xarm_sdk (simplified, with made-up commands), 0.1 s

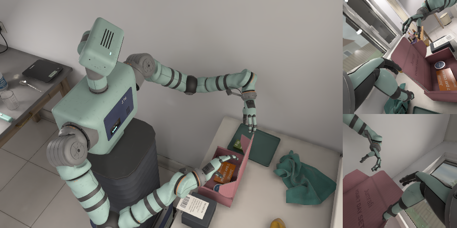R 516 39 264, 58 55 -60, 29 54 79, 81, tips 13 -9 104, 18 87 105, 3 87 105. L 526 286 236, 14 -29 -95, -54 78 -32, 62, tips 13 -3 104, 18 -77 105, 3 -77 105. Base. Camera 614 -583 1251, -31 59 -75, 90 44 -3
right.set_servo_cartesian([515.7, 38.8, 264.0, 127.1, 9.1, 140.4])
right.set_gripper_position(850)
right.move_thumb(12.8, -9.0, 103.7)
right.move_index(17.9, 87.2, 104.8)
right.move_middle(3.1, 87.4, 105.2)
left.set_servo_cartesian([525.8, 286.0, 236.5, -161.3, -2.8, -146.1])
left.set_gripper_position(649)
left.move_thumb(12.8, -2.7, 104.0)
left.move_index(18.0, -76.9, 104.8)
left.move_middle(3.2, -76.7, 105.0)
base.move(0.0, 0.0, 0.0)

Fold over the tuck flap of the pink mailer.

right.set_servo_cartesian([522.5, 48.7, 265.5, 121.6, 5.4, 136.7])
right.move_thumb(12.9, -9.5, 103.6)
right.move_index(17.8, 87.3, 105.3)
right.move_middle(3.2, 87.6, 105.2)
left.set_servo_cartesian([528.7, 288.5, 232.8, -162.3, -9.3, -141.0])
left.set_gripper_position(648)
left.move_thumb(12.6, -2.4, 104.0)
left.move_index(18.0, -77.0, 104.7)
left.move_middle(3.4, -76.4, 105.2)
base.move(0.2, 0.0, 0.0)
